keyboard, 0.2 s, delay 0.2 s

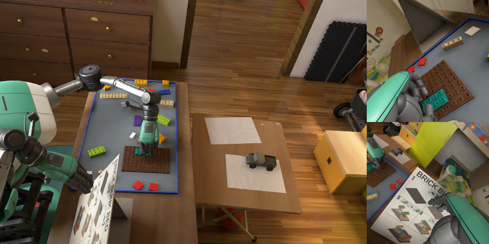R -240 788 504, 0 100 0, 100 0 3, 96, tips 15 -12 123, 21 106 124, 4 106 125, -13 107 122, -28 104 102. L -45 1009 821, 0 100 0, -2 0 100, 8, tips 17 -30 106, 18 -64 108, 6 -43 74, -10 -40 66, -22 -39 59. Base. Camera 1821, 8 71 70, 99 -11 0

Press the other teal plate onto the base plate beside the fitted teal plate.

L> a1 r2 w3 z2 thumb 0 3 0 index 0 -4 0
